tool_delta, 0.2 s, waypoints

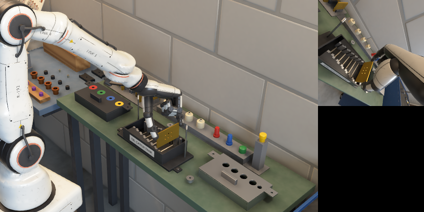R 51 939 1319, 28 91 -31, 73 1 68, 66, tips 22 8 177, 22 125 178, 9 64 89, -14 60 80, -31 59 73. Base. Camera 1059, 1 54 84, 100 -2 0

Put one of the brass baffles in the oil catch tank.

R501501504500502501485t501519499i501482500m500500500r500500500l501500500 B500500500
